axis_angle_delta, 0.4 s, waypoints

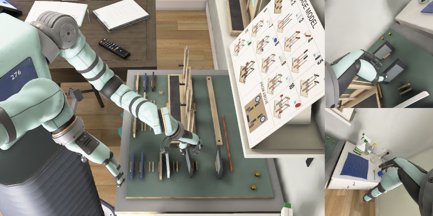R 431 -55 453, 0 0 -100, 100 0 0, 81, tips 13 -10 103, 18 89 104, 3 90 105. L 475 301 99, 0 0 -100, -77 -64 0, 22, tips 13 -22 105, 18 -57 105, 3 -57 105. Base. Camera 746 -316 1106, -34 56 -76, 85 53 0

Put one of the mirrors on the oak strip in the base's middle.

right position: 0.0 0.0 0.0
left position: 0.2 -0.2 -1.6; rotation: -0.01 0.12 0.99 0.5; gripper: 1.1; thumb: 0.0 -0.5 0.0; index: 0.0 0.5 0.0; middle: 0.0 0.5 0.0
base: 0.0 0.0 0.0
